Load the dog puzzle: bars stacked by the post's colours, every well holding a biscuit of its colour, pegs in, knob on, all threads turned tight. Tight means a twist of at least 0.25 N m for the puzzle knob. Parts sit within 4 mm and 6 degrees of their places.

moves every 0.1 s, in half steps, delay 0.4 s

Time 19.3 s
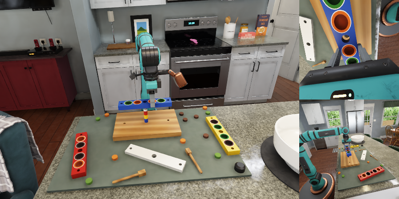C529 R492617453500600500495500600051

R501584503
R501576503
R501560503
R498538503
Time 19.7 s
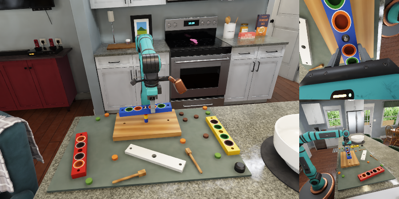C529 R492626453500600501495499600051

hold
hold
hold
hold
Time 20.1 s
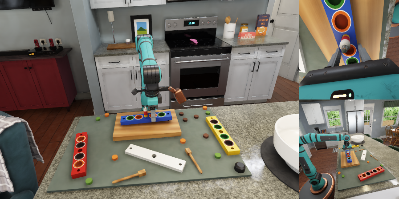C529 R492638453500600501495499600051

R499496502500500500500
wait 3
R501498503500500500516
hold
hold
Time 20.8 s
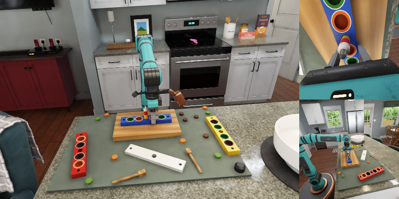C529 R492639453499600500495500600051

hold
R499490502
R499470502499500497500
R505446496
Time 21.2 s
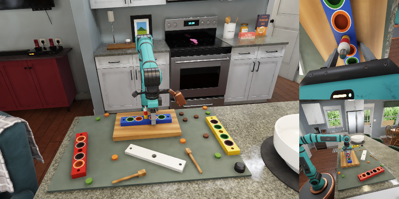C529 R492639453499600500495500600067

R521426480
R540428460
R564452435
R583480416500500500474
R593502404
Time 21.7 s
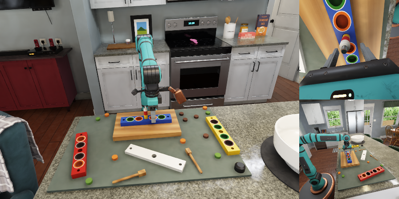C529 R493633452500600500495500600067

R597514399
R598518398499500497500
R594524402
R589530411
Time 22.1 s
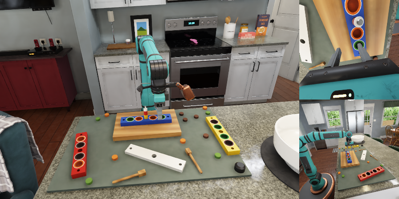C529 R503628441500600500495500600041

R573536426
R550542449
R528540471
R512528489
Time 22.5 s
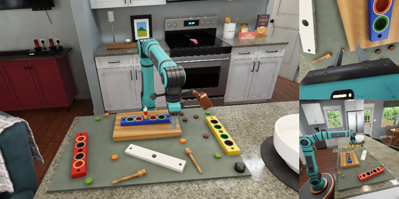C529 R518632425501600501495499600041

hold
hold
R499500502
hold
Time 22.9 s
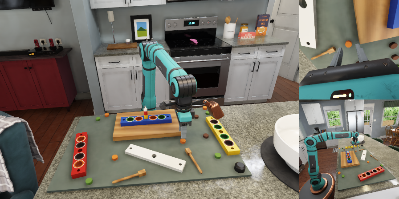C529 R525638419501600501495499600041

hold
R498512503
R498526503499498502500
R498536503
R499536502
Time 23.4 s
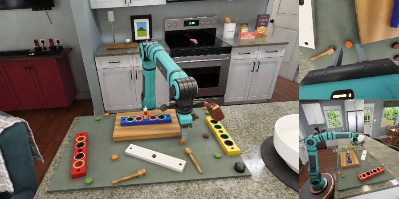C529 R525639419501600500495500600041

hold
R499512502
hold
R498500503500500500482
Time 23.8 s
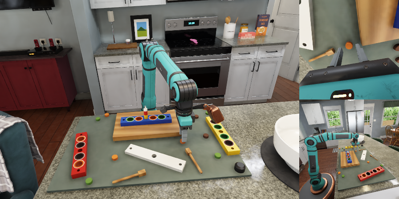C529 R525643419500600500494500600041

hold
hold
hold
hold
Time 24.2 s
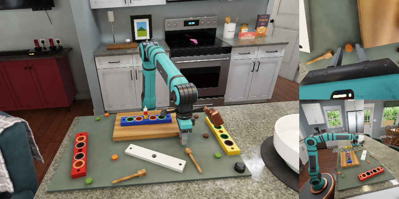C529 R525645419500600500494500600041

hold
R497472505
R492448512
R474424531
R452416552
R428426576
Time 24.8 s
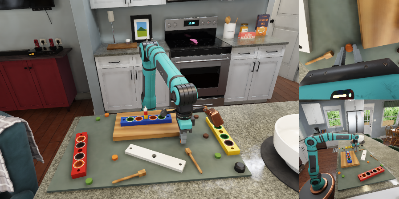C529 R525645419500600500494500600023

R412440592
R401456604
R399468607
R398476609
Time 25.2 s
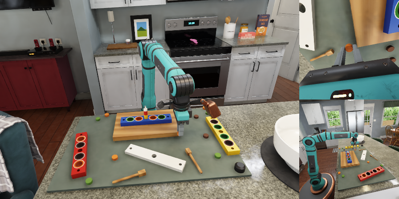C529 R519634425500600500494500600023

R403484605
R416500590
R435516572
R459528545
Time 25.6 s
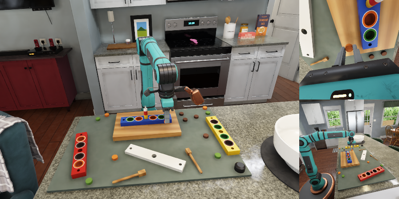C529 R504629440501600500494500600023

R477532526
R490532510
R497530505
hold
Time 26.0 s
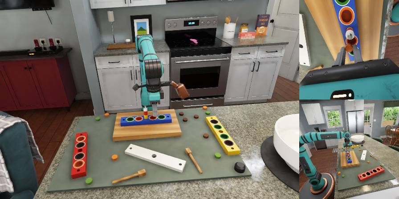C529 R493630452501600500494500600023

R501510503
hold
hold
hold
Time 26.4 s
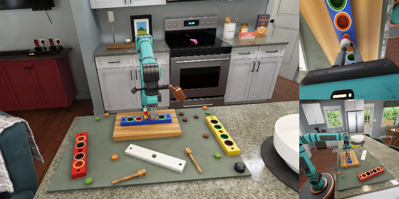C529 R492635453500600500494500600023

R499498502500500500509
hold
hold
hold
R501494503
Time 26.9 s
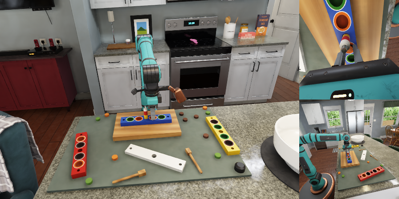C529 R492635453500600500494500600023

R499472502
R498442503
R495404504
R488376506
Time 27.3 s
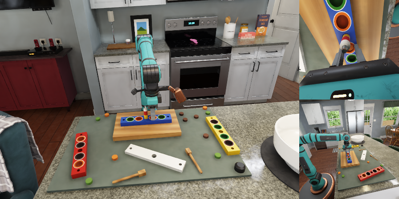C529 R492635453500600500494500600032

R474362513
R452366523500502500508
R421404537
R391450548
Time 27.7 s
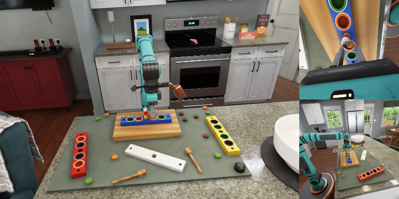C529 R492627453500600500494500600032

R371496556
R364528559
R364546559
R366558560
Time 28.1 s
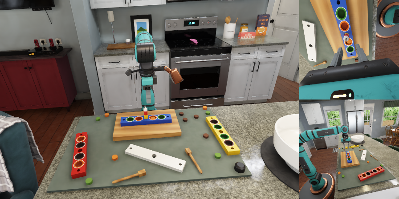C529 R484609456500600500495500600040

R366564560
R367568559
R367570559
R370572558
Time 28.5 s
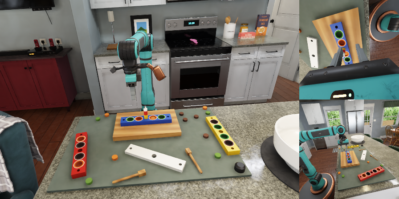C529 R464612464501600500495500600040

R376574555
R390576550
R419572536
R450566523
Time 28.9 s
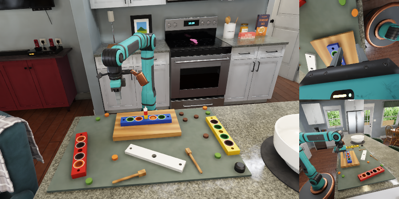C529 R444622472501600500495500600040

R475548512
hold
hold
hold
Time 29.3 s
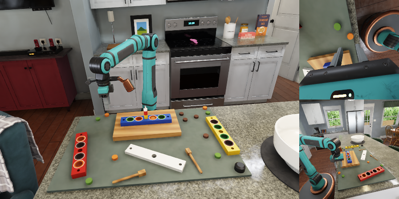C529 R428633479501600500495500600040

hold
R501498503
R501500503
R501514503
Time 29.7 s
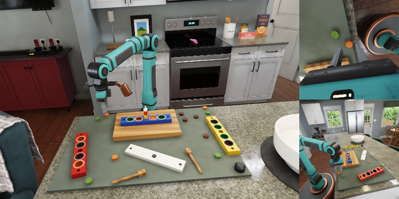C529 R426638480500600500495500600040

R501530503
R501538503
R501538503
R501526503
R501514503
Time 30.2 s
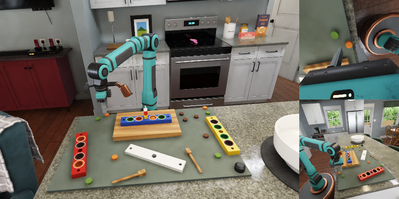C529 R426640480500600500495500600040

hold
R501500503499500502482
hold
hold
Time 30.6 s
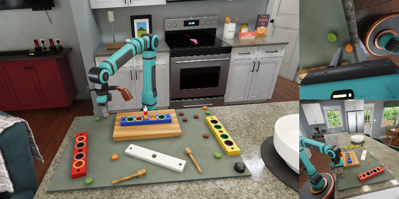C529 R426645480500600500495500600040

R502498501
hold
hold
hold
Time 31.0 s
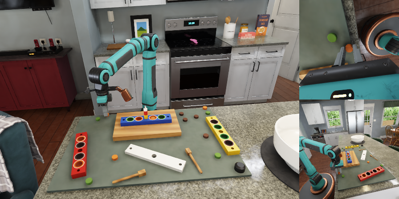C529 R425645480500600500495500600023

hold
R502498501
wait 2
R506476499
R513454495
R536434479
R564430464
R591442446
R609454437
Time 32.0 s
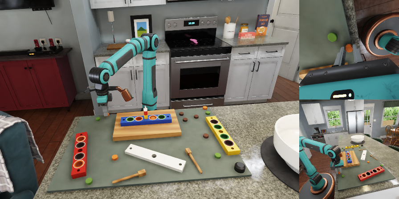C529 R426643480500600500495500600023

R618464431
R624470430499498497500
R625472429
R625474429
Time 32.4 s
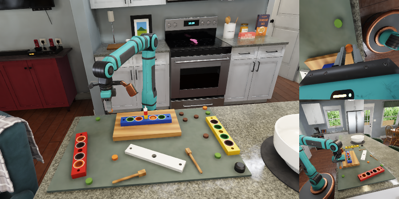C529 R437634473499600500495500600023

R621476431
R615482436
R595498447
R571516461
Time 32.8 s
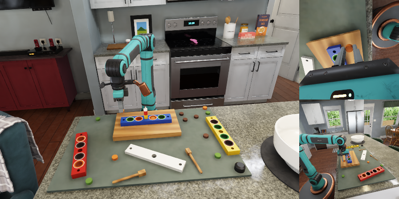C529 R456630462500600500494500600023

R543528476
R521532490
R509532497
R503528499
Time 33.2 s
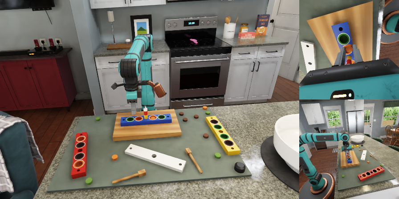C529 R471629453500600500494500600023

R501520503
R499510502
hold
hold
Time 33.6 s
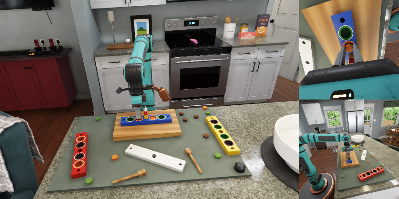C529 R474634452500600500494500600023

hold
R501498503500500500509
hold
hold
hold
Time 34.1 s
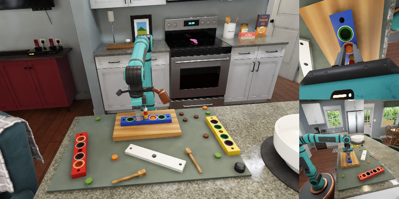C529 R474636452500600500494500600023

R495484504
R487462505
R461448514
R424452525
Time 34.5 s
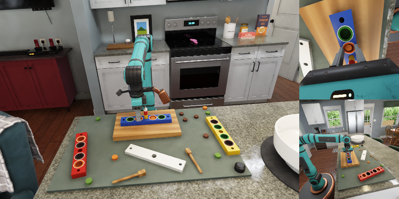C529 R474636452500600500494500600032

R391470538
R366488546
R355502551499500502508
R350508552
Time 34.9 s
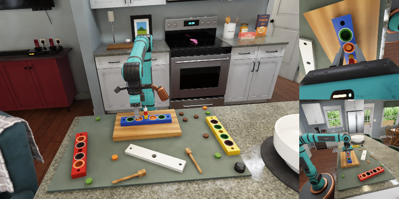C529 R469630453500600500494500600032

R349512553
R347514552
R353518551
R359522548
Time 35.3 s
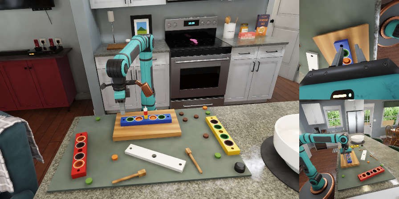C529 R449629460501600499494501600040

R384530541
R418542531
R453542519
hold
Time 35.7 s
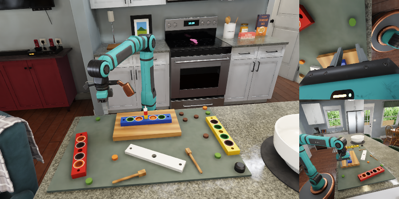C529 R426632467501600499494501600040

hold
hold
hold
hold
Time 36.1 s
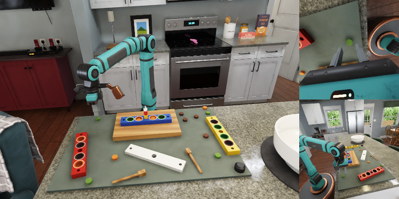C529 R416638470500600499494501600040

R498516503502502501500
R495532504
R495542504
R498538503
R501526503
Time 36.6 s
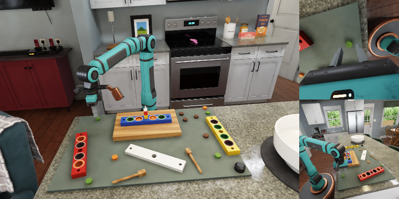C529 R416638470500600499494501600040

hold
hold
R502500501500500500482
hold
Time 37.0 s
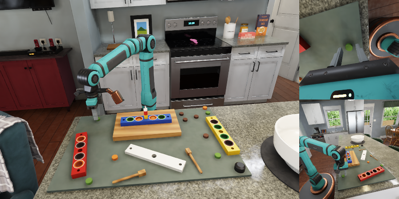C529 R415644471500600500495500600040

hold
hold
hold
hold
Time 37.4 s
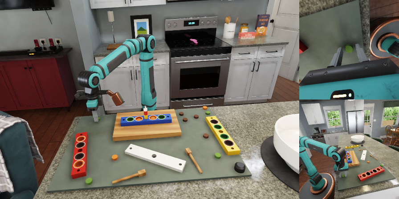C529 R415646471500600500495500600024

R506472499
R515448496
R546430483
R579428470
R610440457
R627452450
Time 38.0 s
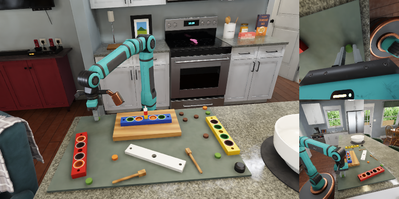C529 R415643470500600500495500600024

R637462447
R641466444
R642470443
R638474445
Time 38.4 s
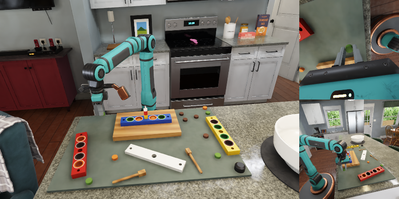C529 R429634465499600500495500600024

R621490452
R598506464
R565522477
R535532488
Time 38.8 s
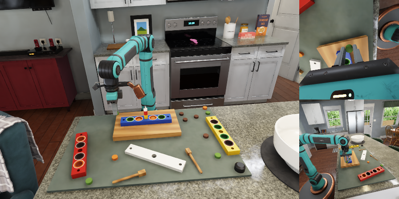C529 R450629456499600501495499600024

R514534497
R504532501
hold
R501512503
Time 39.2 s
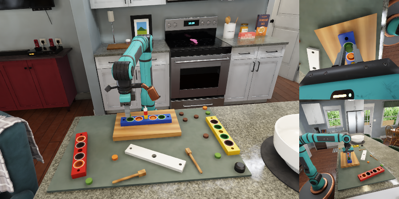C529 R462631451499600501495499600024

hold
hold
hold
hold
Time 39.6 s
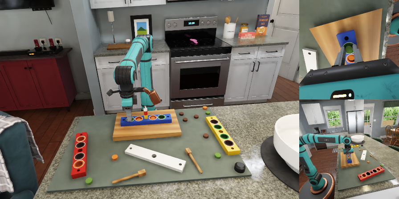C529 R463635451500600500495500600024

hold
hold
hold
R502498501498500499509
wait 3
R501486506
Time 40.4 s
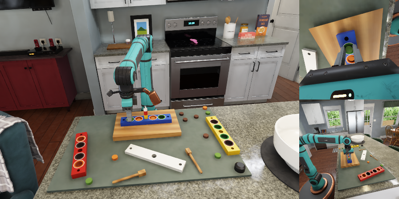C529 R463636451500600500495500600026

R505464511
R516448530
R537446559
R558460589
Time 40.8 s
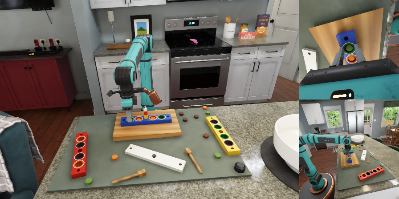C529 R463636451500600500495500600033

R578478605
R596492603500500500508
R615500587
R630504566
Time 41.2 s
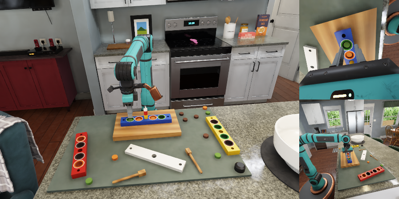C529 R466629456500600500495500600033

R641506546
R648506532
R652506520
R655506512
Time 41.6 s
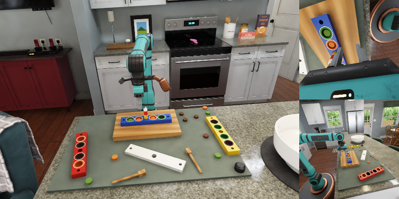C529 R480628471499600499495501600041

R655506505
R655506501
R655506498
R654508495
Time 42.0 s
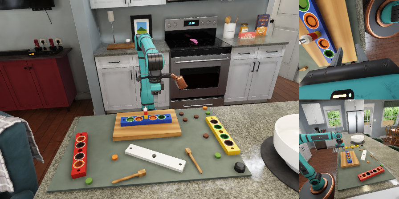C529 R502629476499600500495500600041

R654508495
R655508493
R655508493
R651510493
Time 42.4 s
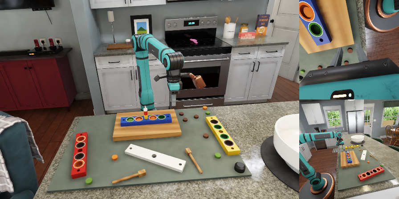C529 R525630476499600499495500600041

R643516494
R620524496501498498500
R584536498
R549538500
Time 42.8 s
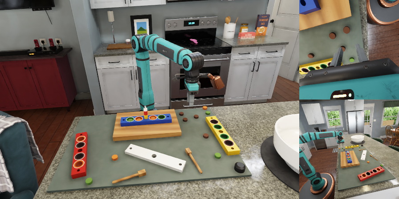C529 R548631475499600500495500600041

R522528500
hold
hold
hold
